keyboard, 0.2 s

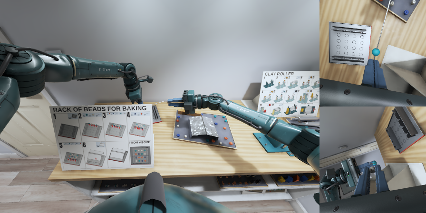R 56 376 465, -92 26 30, 23 96 -13, 13. L -95 404 467, 21 98 3, 12 1 -99, 0. Base. Camera 572, 0 65 76, 100 0 0

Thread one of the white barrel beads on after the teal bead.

R> r1 w2 x3 L> x1
